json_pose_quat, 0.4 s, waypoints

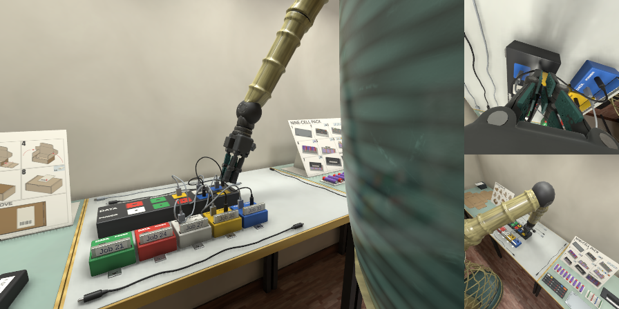R 635 -353 875, 12 33 -94, -94 35 0, 11. Base. Camera 153 178 1096, 65 -74 -20, -75 -66 -2
{"arm": {"position": [0.635, -0.353, 0.875], "rotation": [0.147, -0.561, 0.808, 0.103], "gripper": 0.011}, "base": [0.000, 0.000, 0.000]}

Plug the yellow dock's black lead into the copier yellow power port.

{"arm": {"position": [0.634, -0.352, 0.871], "gripper": 0.000}}
